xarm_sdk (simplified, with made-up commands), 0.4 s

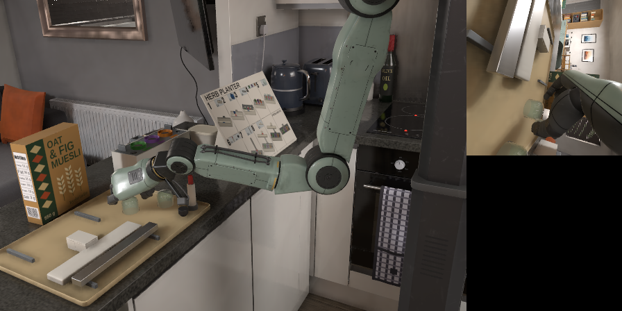R 650 176 52, 59 -49 -64, 64 77 0, 41, tips 19 15 149, 20 98 150, 8 52 89, -13 48 79. Base. Camera -173 976 603, 48 -80 -37, -86 -50 -4
arm.set_servo_cartesian([650.2, 176.0, 52.1, 179.9, 49.9, 139.9])
arm.set_gripper_position(305)
arm.move_thumb(19.1, 14.6, 148.9)
arm.move_index(19.7, 97.9, 150.4)
arm.move_middle(8.3, 52.2, 89.4)
arm.move_ring(-13.4, 48.1, 79.4)
base.move(0.0, 0.0, 0.0)

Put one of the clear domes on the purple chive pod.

arm.set_servo_cartesian([657.1, 170.1, 34.8, 179.9, 49.9, 140.4])
arm.set_gripper_position(304)
arm.move_thumb(19.0, 13.9, 148.9)
arm.move_index(19.7, 97.7, 150.4)
arm.move_middle(8.3, 52.2, 89.6)
arm.move_ring(-13.4, 48.1, 78.8)
base.move(0.1, 0.0, 0.0)
